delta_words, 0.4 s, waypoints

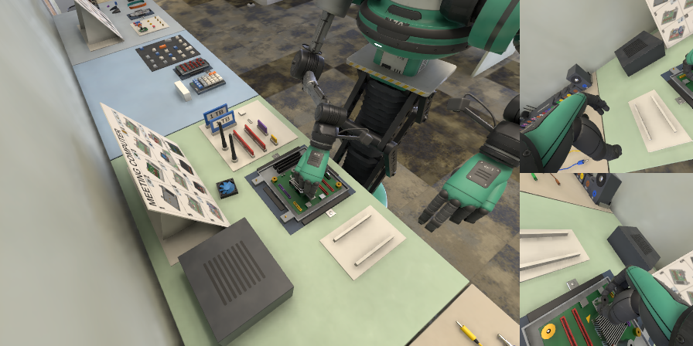R 123 649 436, 0 100 0, -46 0 -89, 6, tips 14 31 124, 16 60 126, 7 45 69, -10 42 62, -21 41 56. L 337 491 274, -1 100 0, 73 0 68, 68, tips 16 -5 125, 23 -88 126, 6 -89 126, -10 -40 66, -21 -39 59. Base. Camera 703, -4 79 61, 100 5 0

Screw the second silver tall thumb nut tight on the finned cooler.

R right 0 tipaway 0 open 5t494497500i506503500m500500499r500500500l500500500 L right 0 close 1t500500500i500500500m500500500r500500500l500500499 B500500500
